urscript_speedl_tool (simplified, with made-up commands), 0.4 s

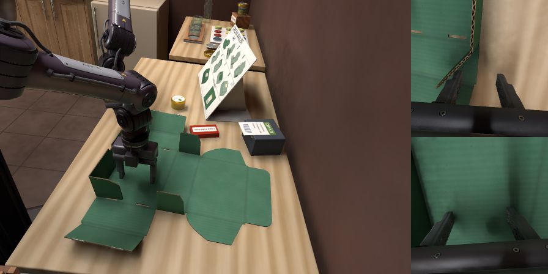R -134 593 573, 0 100 -1, 99 0 -11, 80. L -197 563 792, 24 97 -4, -96 24 15, 52. Base. Camera 608, 6 60 80, 99 -11 0

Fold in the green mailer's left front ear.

right: speedl(in_tool([0.000, 0.000, 0.000, 0.00, 0.00, 0.00]), a=5)
right: rq_move(69)
left: speedl(in_tool([0.128, -0.042, -0.006, 0.27, 0.01, 0.00]), a=5)
left: rq_move(228)
set_base([0.000, 0.000, 0.000])
